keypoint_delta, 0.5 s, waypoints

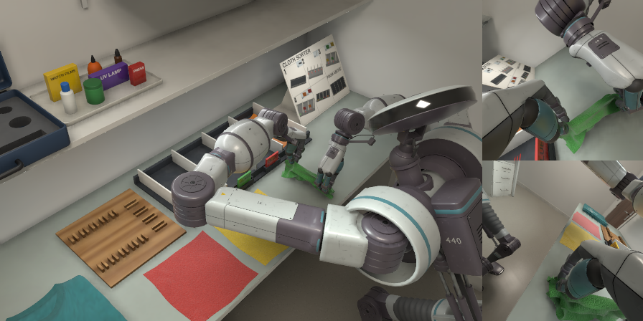R 340 1099 1212, 0 100 0, -67 0 -74, 0, tips 25 56 152, 30 76 153, 5 62 155. L 220 1053 1314, 2 100 2, -66 3 -75, 0, tips 22 -51 152, 30 -67 155, 5 -62 153. Base. Camera 1131, 1 63 78, 100 -2 0

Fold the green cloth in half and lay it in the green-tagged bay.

R510509512501499501495499494t499522490i500489496m502491495 L508508508499500501499500501t503479491i499517493m501507497 B500500500
